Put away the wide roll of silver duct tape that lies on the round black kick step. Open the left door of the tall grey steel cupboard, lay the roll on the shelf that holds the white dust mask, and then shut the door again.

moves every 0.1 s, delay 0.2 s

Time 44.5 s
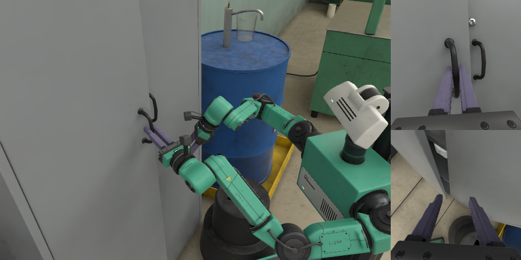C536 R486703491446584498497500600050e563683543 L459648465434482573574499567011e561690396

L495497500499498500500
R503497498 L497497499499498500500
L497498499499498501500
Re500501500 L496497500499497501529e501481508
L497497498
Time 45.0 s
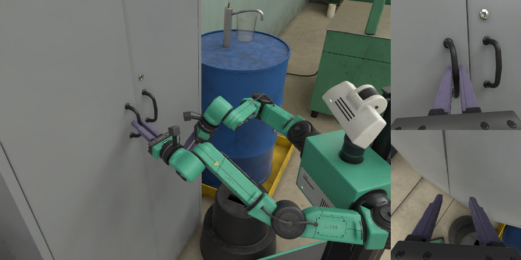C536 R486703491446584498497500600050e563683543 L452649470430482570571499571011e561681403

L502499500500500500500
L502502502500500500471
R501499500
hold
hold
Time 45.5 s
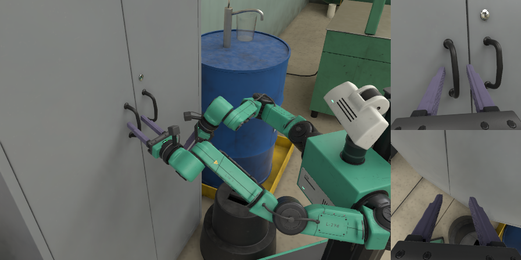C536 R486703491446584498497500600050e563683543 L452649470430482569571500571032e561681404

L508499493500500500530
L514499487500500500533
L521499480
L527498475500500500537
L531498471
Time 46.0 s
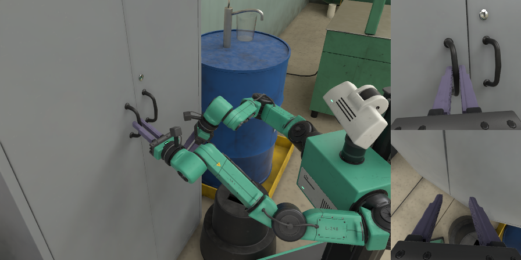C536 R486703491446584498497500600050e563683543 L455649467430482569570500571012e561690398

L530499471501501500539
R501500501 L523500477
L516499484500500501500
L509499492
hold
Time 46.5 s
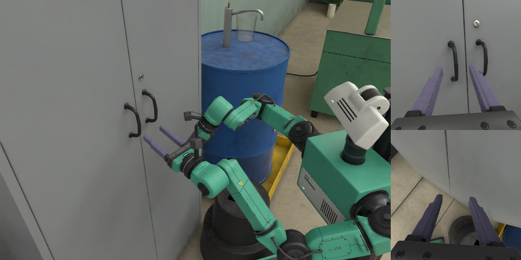C536 R486703491446584498497500600050e564683543 L468649453430482569570499571051e566706391

hold
hold
hold
hold
hold
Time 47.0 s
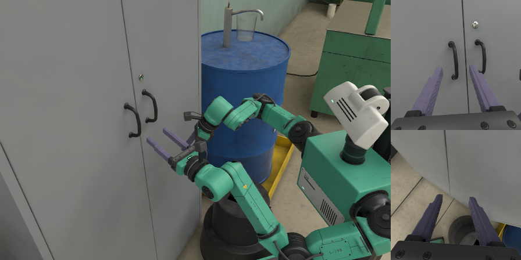C536 R486703491446584498497500600050e564683543 L470649452430482569570499571051e566706391

hold
hold
hold
hold
hold
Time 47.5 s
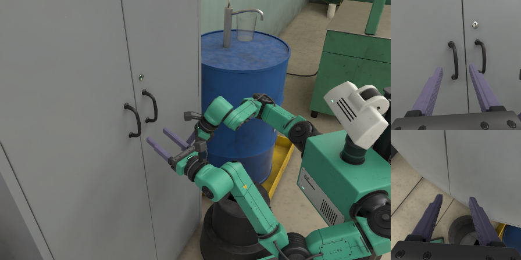C536 R486703491446584498497500600050e564683543 L470649452430482569570499571051e566706391

done
